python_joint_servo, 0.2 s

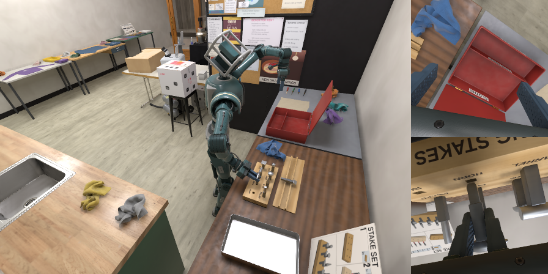R joints 44 94 -127 130 -56 -75 141, 253 -439 87, 85 -31 -42, 34 94 0, 16. L joints 125 32 -96 99 121 -98 68, 402 107 428, 0 0 -100, 0 100 0, 110. Torso joints 504. Base. Camera 121 -1238 1005, -16 78 -61, 99 14 -7
right.servo_j([0.761, 1.637, -2.208, 2.271, -0.982, -1.314, 2.457])
right.gripper.move(0.016)
left.servo_j([2.182, 0.554, -1.674, 1.730, 2.119, -1.707, 1.186])
left.gripper.move(0.110)
torso.move(0.504)
base.move(0.000, 0.000, 0.000)

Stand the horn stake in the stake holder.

right.servo_j([0.756, 1.622, -2.212, 2.263, -0.982, -1.326, 2.460])
right.gripper.move(0.000)
